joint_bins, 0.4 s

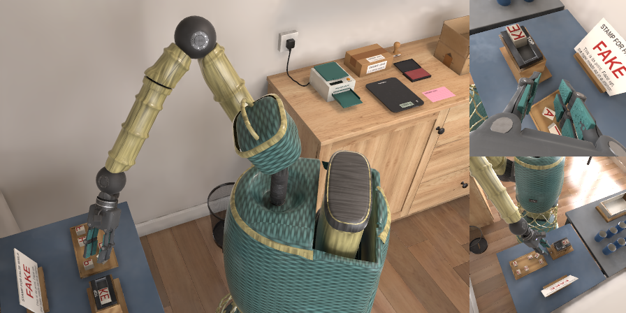R joints 153 7 34 125 37 -16 92, 566 130 108, 10 59 -80, 98 -19 -2, 37. Torso joints 449. Camera 3 883 1324, 14 -71 -69, -98 -19 1

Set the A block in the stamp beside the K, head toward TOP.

121 135 125 139 144 165 136 84 128
